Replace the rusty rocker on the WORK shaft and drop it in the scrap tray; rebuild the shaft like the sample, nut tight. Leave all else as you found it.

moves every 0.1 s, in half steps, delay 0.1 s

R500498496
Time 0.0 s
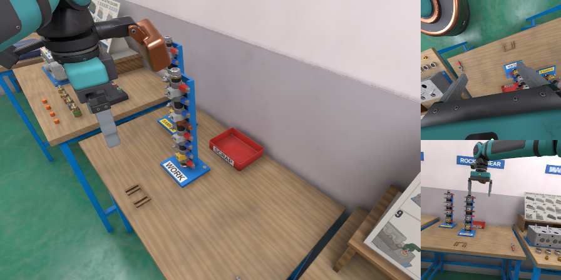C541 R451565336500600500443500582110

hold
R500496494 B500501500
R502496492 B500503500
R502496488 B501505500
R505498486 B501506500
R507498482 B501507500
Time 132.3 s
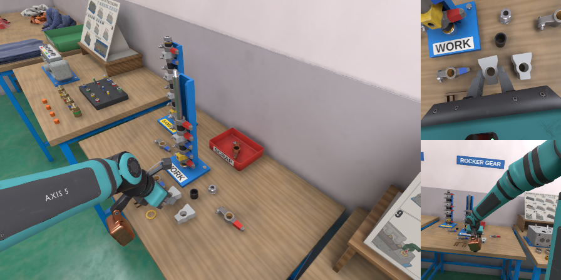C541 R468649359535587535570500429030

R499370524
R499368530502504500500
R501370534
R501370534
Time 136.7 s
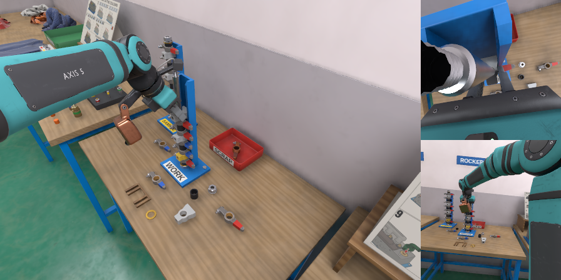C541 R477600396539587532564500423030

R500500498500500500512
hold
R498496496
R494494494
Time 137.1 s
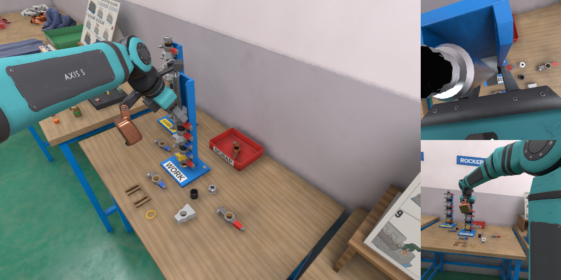C541 R477601396539587532564500423042

R479484481
R459476464500500500503
R434484441
R421508431500500500515
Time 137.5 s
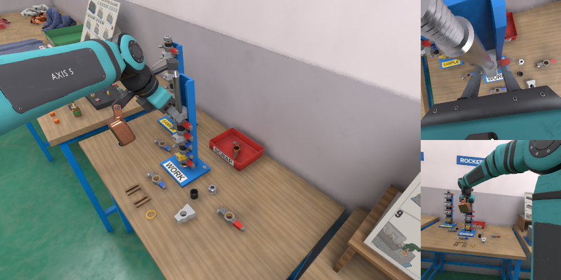C541 R470598391539587532564500423045

R430552441
R449590462500500500517
R469618479
R477624485500498502516
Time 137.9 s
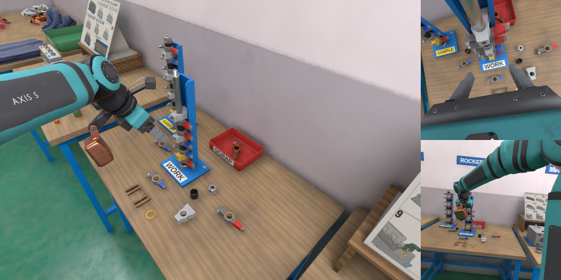C541 R460612383539586532564499423077

R481624485
R481624485500498502510
R482616487
R484604489
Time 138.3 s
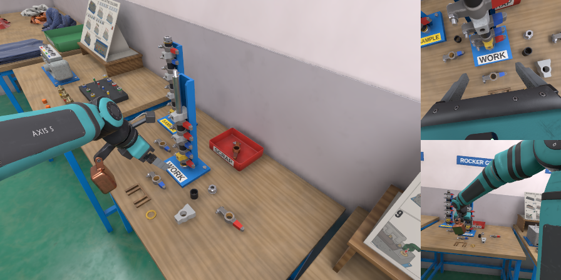C541 R457635381538587532565500424104

R490578494500500500500
R494552496
R498524498
hold
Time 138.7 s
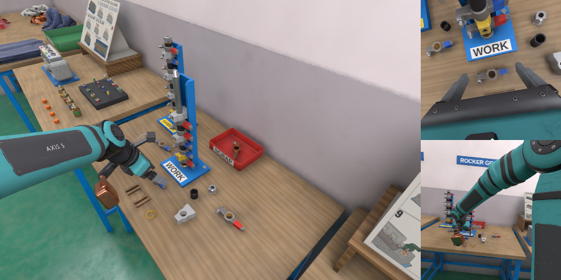C541 R455647380538586532565500424104

hold
hold
R500514498
R500532496
R500542496
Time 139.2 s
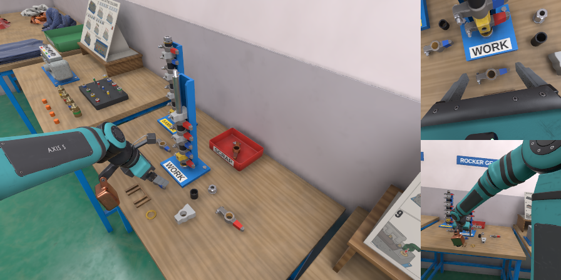C541 R456649380538587532565500424104

R498534498
R498522498
R498512498
hold
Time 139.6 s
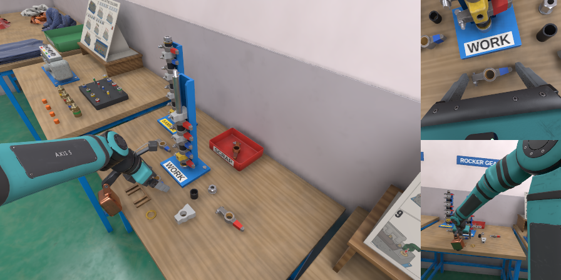C541 R455655380538587532565500424104

R500500498
hold
hold
R500496498500500500460
R500496498500500500460
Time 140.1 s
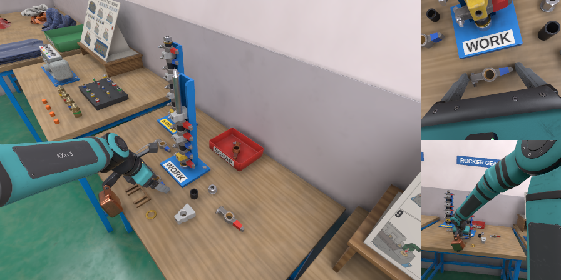C541 R455656380538587532565500424104

R500496498500500500460
R500496498500500500490
R500482498500500500490
R500456498500500500490
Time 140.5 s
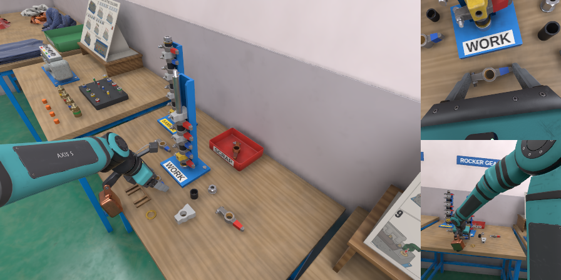C541 R456655380538587532565500424090

R502422498
R506394502
R512378506
R518372511
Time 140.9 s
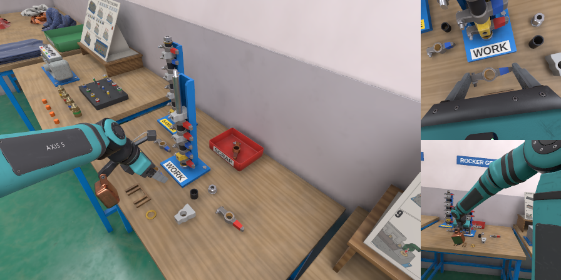C541 R457639381538587532565500424090

R519372513
R521372515
R521372515
R523372513
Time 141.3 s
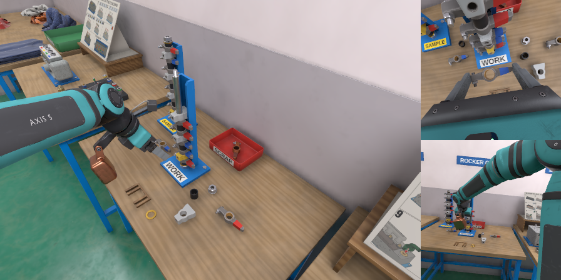C541 R460616383538587532565500424090

R523372513
R521372513
R521372515
R521374515
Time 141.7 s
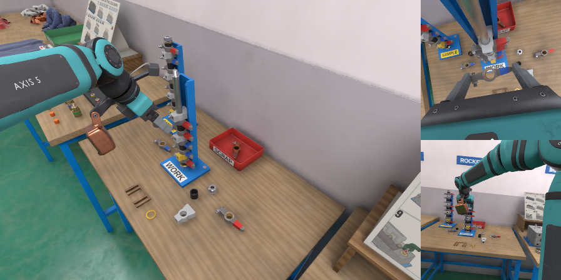C541 R464596386538587532565500424090

R523374513
R521374513
R525372515
R531376519
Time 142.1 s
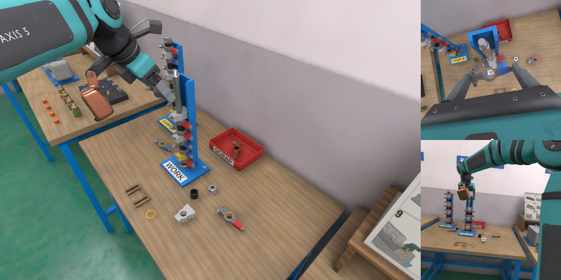C541 R468574389538587532565500424090

R541398526
R551436534
R547478530
R529510519
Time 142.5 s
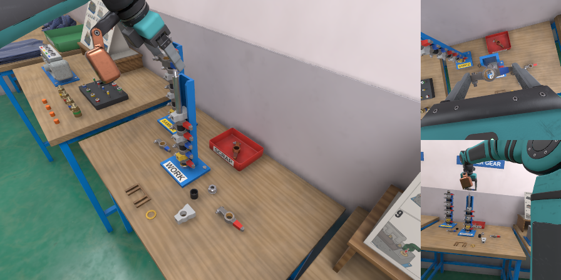C541 R477558395538587532565500424090

R510518502
hold
R498502496
hold
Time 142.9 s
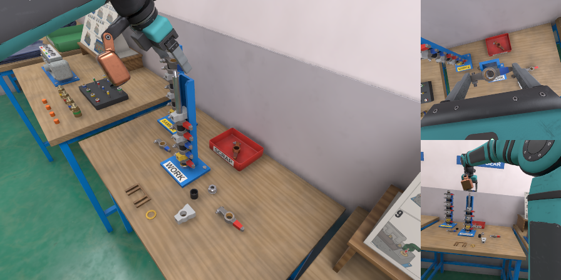C541 R478561396538587532565500424090

hold
R498510498
R498524498
R498538498
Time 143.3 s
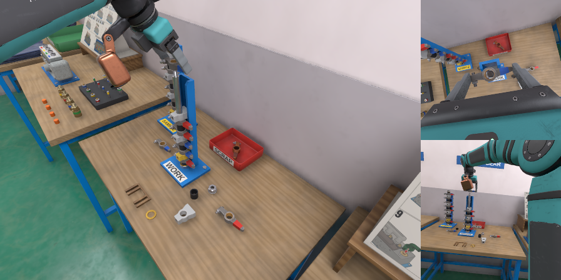C541 R478563396538587532565500424090

R500544498
R500556496
R500570496
R500588496
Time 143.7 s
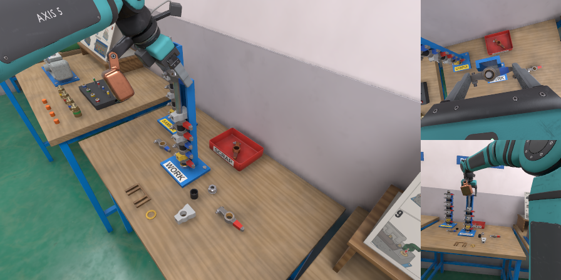C541 R478573396538587532565500424090

R500596496
R498592496
R498578496
R498554498
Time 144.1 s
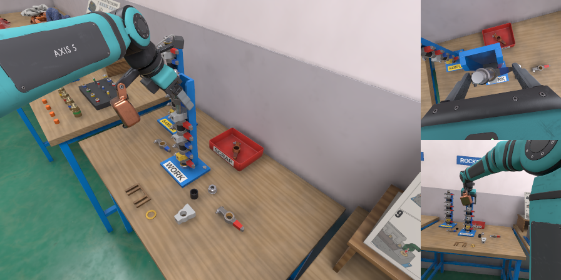C541 R478589396538587532565500424090

R500532498
R500512496
R500502496
hold
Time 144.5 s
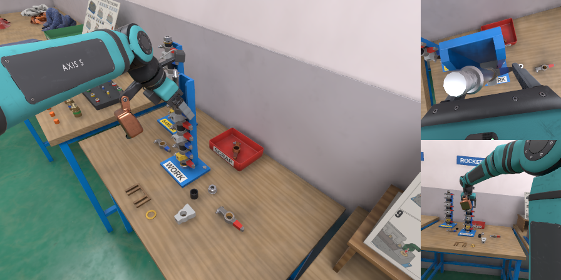C541 R478595396538587532565500424090

hold
R500498498500500500514
R500498498500500500513
hold
hold
